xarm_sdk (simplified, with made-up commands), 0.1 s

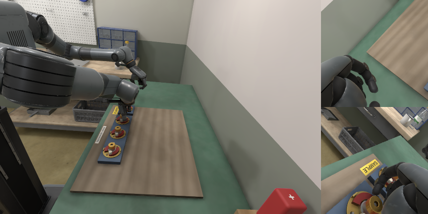R 440 151 51, 0 2 -100, -23 97 2, 19, tips 17 22 108, 26 71 109, 6 44 75, -13 40 67. L 499 387 108, 0 0 -100, -96 29 0, 5, tips 17 -31 107, 25 -62 109, 6 -43 74, -13 -40 67. Base. Camera 558 -513 512, 9 86 -51, 99 -4 10
right.set_servo_cartesian([440.2, 150.9, 51.4, 178.9, 0.2, -166.5])
right.set_gripper_position(168)
right.move_thumb(17.0, 21.9, 107.8)
right.move_index(26.1, 70.8, 109.4)
right.move_middle(5.6, 43.9, 74.6)
right.move_ring(-13.1, 40.4, 66.7)
left.set_servo_cartesian([499.0, 387.0, 108.2, -179.9, 0.0, -106.8])
left.set_gripper_position(43)
left.move_thumb(17.3, -31.1, 107.4)
left.move_index(25.3, -61.6, 108.9)
left.move_middle(5.6, -43.3, 74.5)
left.move_ring(-13.1, -40.5, 66.5)
base.move(0.0, 0.0, 0.0)

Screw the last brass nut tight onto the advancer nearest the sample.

right.set_servo_cartesian([440.0, 150.6, 51.1, 178.8, -0.3, -146.5])
right.set_gripper_position(171)
right.move_thumb(17.0, 21.8, 107.8)
right.move_index(26.2, 70.7, 109.4)
right.move_middle(5.6, 44.1, 75.0)
right.move_ring(-13.1, 40.4, 66.8)
left.set_servo_cartesian([499.3, 386.8, 108.6, -179.9, 0.0, -106.8])
left.set_gripper_position(44)
left.move_thumb(17.3, -30.6, 107.9)
left.move_index(25.0, -61.5, 108.8)
left.move_middle(5.6, -43.3, 74.6)
left.move_ring(-13.2, -40.4, 66.6)
